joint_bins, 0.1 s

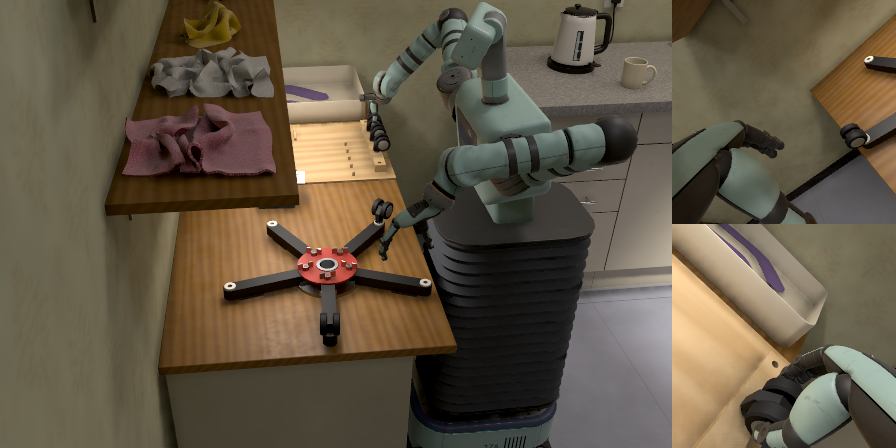R joints 74 124 -115 112 62 -56 141, 248 -669 75, 8 -2 -100, -1 -100 2, 39, tips 13 13 105, 20 64 105, 5 65 105. L joints 63 142 -57 125 -82 51 -172, 361 469 311, 0 0 -100, -98 -18 0, 81, tips 13 10 103, 18 -89 104, 3 -90 105. Torso joints 213. Base. Camera 629 1634 1123, -9 -84 -54, -99 11 0

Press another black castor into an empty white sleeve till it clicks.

128 129 129 129 129 127 127 75 128 129 128 128 126 127 128 125 128 128 128 128 128 128 128 128 255 128 128 128 128 128 128 128 128 128 128 128 128 128
